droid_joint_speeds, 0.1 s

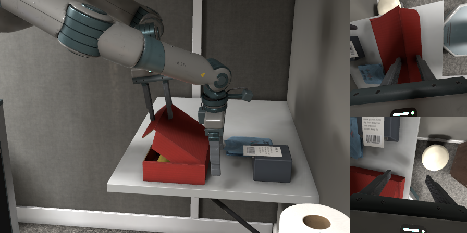R joints 69 26 -95 60 90 -59 33, 733 -189 106, 6 21 -98, -2 -98 -21, 107. L joints 58 16 -83 102 50 -92 -7, 544 -7 161, 16 0 -99, -99 0 -16, 47. Torso joints 898. Base. Camera 768 -1348 634, -13 94 -33, 99 13 0

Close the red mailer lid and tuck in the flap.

[-0.07, -0.27, 0.00, -0.30, 0.08, -0.03, -0.08, 0.07, 0.00, 0.00, 0.00, 0.00, 0.00, 0.00, 0.00, 0.64, 0.001, 0.000, 0.000, 0.00]
